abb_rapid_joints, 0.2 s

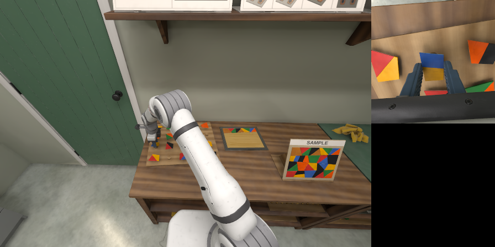R joints -36 55 82 0 43 -56, 571 368 832, 0 0 -100, 100 3 0, 32. Torso joints 533. Base. Camera 6 153 1568, 72 2 -70, 3 -100 0
MoveAbsJ [-35.7,55.1,82.0,0.2,42.8,-56.0], vmax, fine, tool0;
g_MoveTo 32.5;
Set_torso [532.9];
Set_base [0.0,0.0,0.0];

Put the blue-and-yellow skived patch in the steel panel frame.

MoveAbsJ [-32.1,53.3,86.0,-0.3,40.2,-44.1], vmax, fine, tool0;
g_MoveTo 28.6;
